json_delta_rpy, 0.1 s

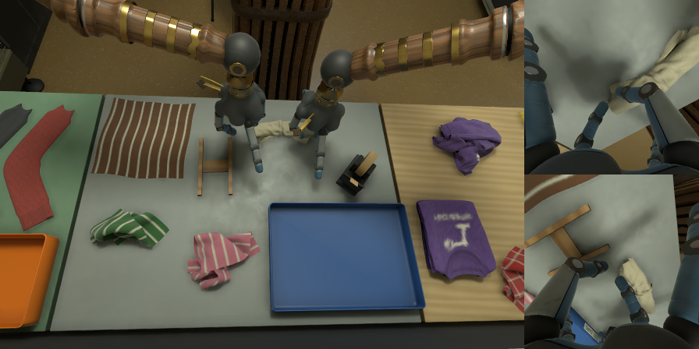R 455 -137 84, 0 0 -100, -37 93 0, 25, tips 0 -23 179, 146 0 158, 0 22 179, -145 0 158. L 446 81 46, 0 0 -100, 7 -100 0, 26, tips 0 23 179, 146 0 157, 0 -23 179, -146 0 158. Base. Camera 890 -125 800, -37 7 -93, 1 100 7

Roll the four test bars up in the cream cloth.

{"right": {"position": {"x": 0.6, "y": 0.5, "z": -0.8}}, "left": {"position": {"x": 0.0, "y": -1.0, "z": -2.6}, "rotation": {"roll": 0.1, "pitch": 0.1, "yaw": -0.4}}}
